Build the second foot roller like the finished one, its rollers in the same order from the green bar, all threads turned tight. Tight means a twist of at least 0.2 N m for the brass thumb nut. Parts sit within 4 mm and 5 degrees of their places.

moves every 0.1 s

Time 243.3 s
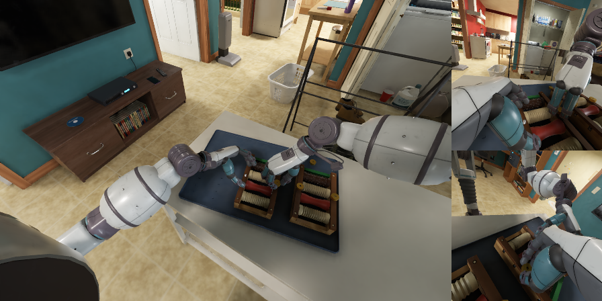C550 R547656342507600499400507503013t522542652i534574654m508576654e639562267 L517657352562575477457508410077t525489654i534391655m509391654e384640270

R500500500502537501500t502522492m500489495
R500500500502533501500t502520493i498491497
R501500500501530501500e508487491
R500500500500528500500t501519494
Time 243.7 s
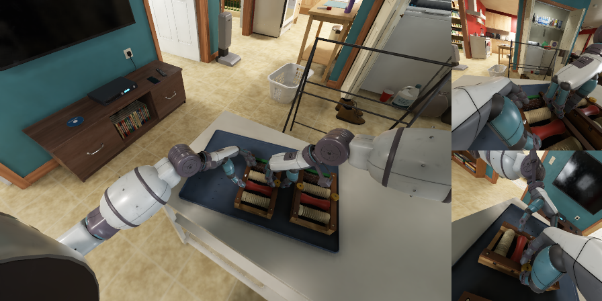C550 R547656342505600497414506550013t522542652i534574654m508576654e644556262 L517657352562575477457508410077t525489654i534391655m510391654e384640270

R500500500500528500500e506510488
R500500500501529500500
R501501499501532500500
R501500499501536500500
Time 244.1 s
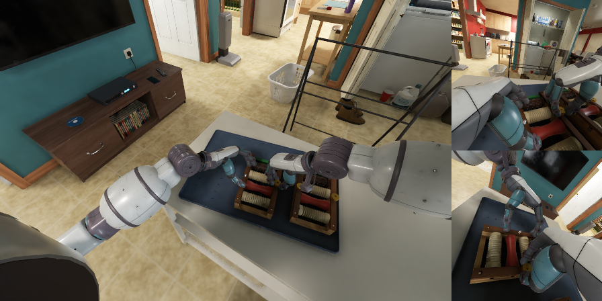C550 R547656341504600495442506581013t522542652i535574654m508576654e646562256 L517657352562575477457508410077t525489654i534391655m510392654e384640270

R501500499500541500500t501518494i497491497
R501501499500546499500e490535500
R500501499501550499500t501517494
R500501500501554499500e475535520
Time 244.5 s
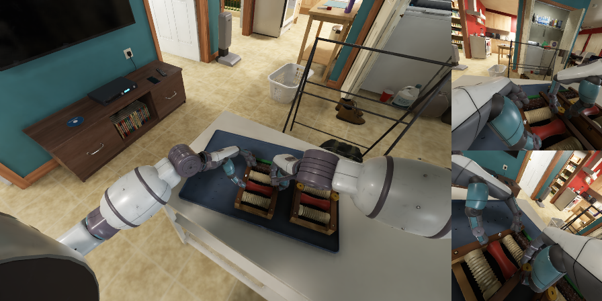C550 R547657341500600494501506600013t522542652i534575654m508576654e642577255 L518657352563574477457508410077t526489654i534391655m510392654e384640270

R500501500500557499500
R500501500500558499500e461536532
R501501500499553498500t501519493m500488495
R501501500499544498500t505520493e464527524
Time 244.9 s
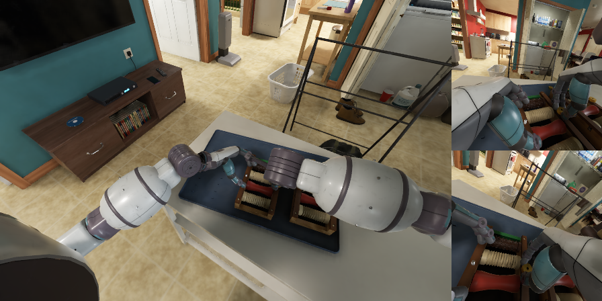C550 R547656341495600498572505569013t520541652i534573654m509576654e629592265 L518657351563574477457508410078t526489654i534391655m510391654e384640270

R500501500499530498500t503522493
R500501500499515498500
L500504499
Rt502516495i499494498m500490496
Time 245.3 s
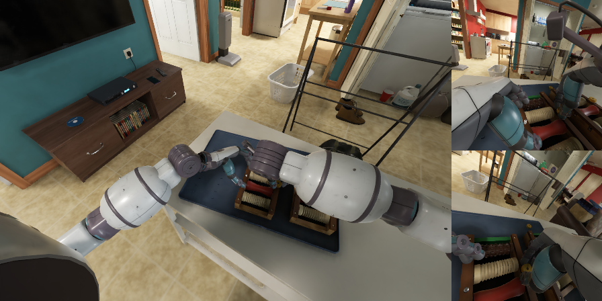C550 R546657341496600498588504546013t520541653i534574654m509576654e622597269 L518657352563574477457508410078t526489654i534391655m510391654e384640270

Rt502514496i499495499m500492497
R501500500499499500500t501508498i499497499m500495498
R501500500499498500500t500501500i499500500m500499500
R501500500500498500500t499500500m500501500
